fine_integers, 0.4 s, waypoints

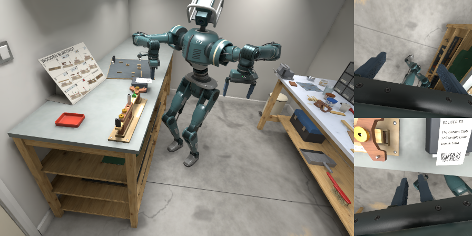R 431 -41 158, 1 0 -100, -49 -87 0, 22. L 353 535 268, -1 0 -100, 71 -71 -1, 110. Base. Camera 1170 898 690, -60 -54 -58, -72 69 10
43103,-4113,15803,-30359,8004,-90,2218,35268,53541,26765,-28961,-11983,100,11000,0,0,0

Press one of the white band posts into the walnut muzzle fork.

41703,-17884,14342,-30818,5769,-142,3785,35264,53529,26773,-28960,-11982,97,11000,0,-4,1
